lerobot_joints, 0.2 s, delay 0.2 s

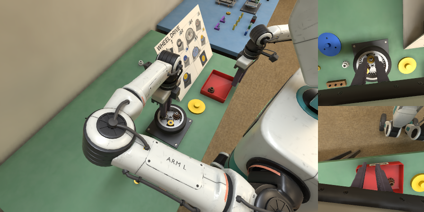R joints 81 80 -84 134 -93 89 -124, 314 -310 64, 0 0 -100, 2 100 0, 28. L joints 110 26 -109 104 -75 77 86, 426 88 109, 0 0 -100, 23 -97 0, 23. Torso joints 335. Base. Camera 159 397 730, 40 -41 -82, -71 -70 0
{"right_j1.pos": 81.2, "right_j2.pos": 79.7, "right_j3.pos": -84.5, "right_j4.pos": 134.2, "right_j5.pos": -93.2, "right_j6.pos": 88.9, "right_j7.pos": -124.2, "right_grip.pos": 22, "left_j1.pos": 109.9, "left_j2.pos": 26.3, "left_j3.pos": -108.8, "left_j4.pos": 103.9, "left_j5.pos": -74.8, "left_j6.pos": 76.9, "left_j7.pos": 86.2, "left_grip.pos": 18, "t1.pos": 335.0, "forward.pos": 0.0, "left.pos": 0.0, "turn_left.pos": 0.0}

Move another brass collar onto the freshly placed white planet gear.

{"right_j1.pos": 81.0, "right_j2.pos": 79.7, "right_j3.pos": -84.6, "right_j4.pos": 134.2, "right_j5.pos": -93.4, "right_j6.pos": 88.7, "right_j7.pos": -124.2, "right_grip.pos": 22, "left_j1.pos": 109.0, "left_j2.pos": 25.8, "left_j3.pos": -110.5, "left_j4.pos": 104.1, "left_j5.pos": -75.9, "left_j6.pos": 74.8, "left_j7.pos": 86.5, "left_grip.pos": 0, "t1.pos": 336.2, "forward.pos": 0.0, "left.pos": 0.0, "turn_left.pos": 0.0}
